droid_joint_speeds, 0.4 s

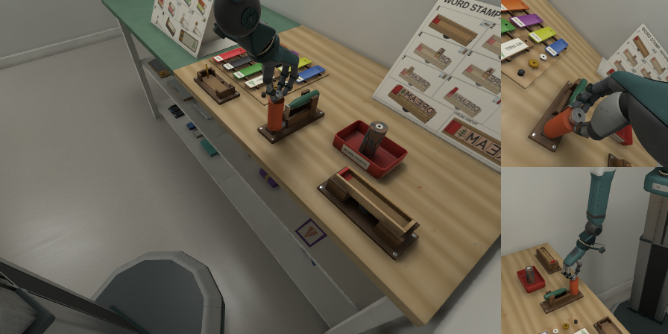R joints 28 71 101 -29 0, 539 -233 132, 0 1 -100, 88 -47 0, 17, tips 8 30 124, 29 60 126, 12 65 125. Torso joints 980. Base. Camera 44 -433 502, 55 31 -78, 48 -88 -1

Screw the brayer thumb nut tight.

[0.00, 0.00, 0.00, 0.00, 0.00, 0.96, 0.006, 0.004, -0.001, -0.006, 0.002, -0.001, -0.008, -0.002, 0.000, 0.000, 0.000, 0.000, 0.000]
